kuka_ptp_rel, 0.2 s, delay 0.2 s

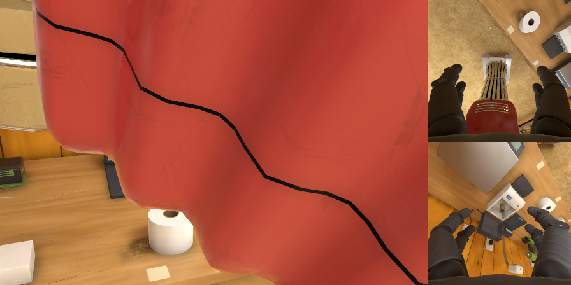R joints 21 123 -2 103 -57 80 99, 419 -505 1141, 28 1 -96, -2 100 1, 99, tips 18 -58 147, 18 57 147, -18 57 147, -18 -57 147. L joints 119 6 -74 76 -71 112 -12, 465 -39 1164, 0 0 -100, 0 -100 0, 126, tips 18 74 147, 18 -74 147, -18 -74 147, -18 74 147. Torso joints 357. Camera 282 330 1243, 39 -85 -36, -90 -43 3

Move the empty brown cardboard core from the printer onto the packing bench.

R: PTP_REL {A1 9.94, A2 -1.99, A3 -11.91, A4 5.62, A5 -6.26, A6 -9.82, A7 1.55}
R: GRIP(74.7)
R: SET_thumb({thumb_x 0.0, thumb_y 4.9, thumb_z 0.0})
R: SET_index({index_x 0.0, index_y -6.3, index_z 0.0})
R: SET_middle({middle_x 0.0, middle_y -6.4, middle_z 0.0})
R: SET_ring({ring_x 0.0, ring_y 6.3, ring_z 0.0})
L: PTP_REL {A1 1.96, A2 2.75, A3 -2.82, A4 2.73, A5 2.80, A6 -2.09, A7 -0.34}
